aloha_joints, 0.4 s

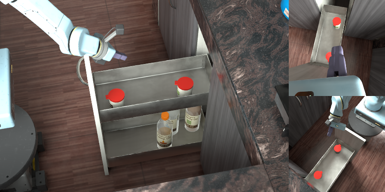R joints 14 21 -1 124 106 25 31, 583 -76 711, 72 15 -68, 33 -93 14, 0. Torso joints 203. Camera 482 -1119 1869, 10 60 -80, 98 -19 -2
[0.244, 0.358, -0.026, 2.160, 1.843, 0.434, 0.533, 0.00, 0.203]

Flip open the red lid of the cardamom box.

[0.058, 0.572, -0.123, 1.995, 2.180, 0.398, 0.444, 0.00, 0.203]
